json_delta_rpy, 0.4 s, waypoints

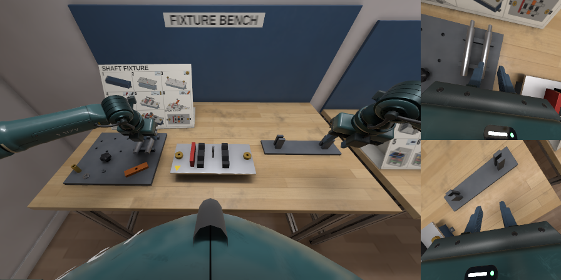R 431 -398 153, 37 -17 -91, -40 -92 1, 38. L 525 241 82, 44 0 -90, -2 -100 -1, 31. Base. Head 0 46. Camera 110 0 491, 70 0 -72, 0 -100 0

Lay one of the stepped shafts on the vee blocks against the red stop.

{"right": {"position": {"x": 0.1, "y": 0.0, "z": -0.1}}, "left": {"position": {"x": 7.4, "y": 18.7, "z": -36.1}, "rotation": {"roll": 0.0, "pitch": -0.1, "yaw": 0.1}}, "head": {"pan": 0.1, "tilt": -0.1}}
